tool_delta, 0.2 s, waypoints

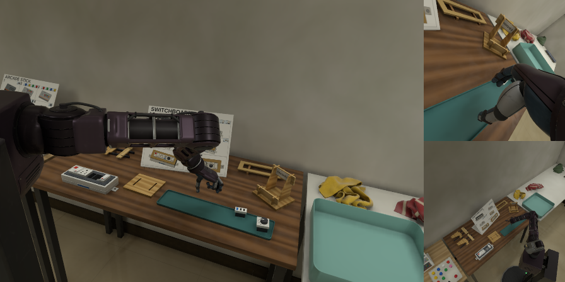R 30 628 866, -1 100 0, 99 1 16, 61, tips 13 2 104, 20 76 105, 5 76 105, -9 34 55, -18 33 50. Base. Camera 722, 3 44 90, 100 -7 0

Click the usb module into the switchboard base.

R471568501499500520501t500499500i500500500m500500500r500500500l500500500 B500500500
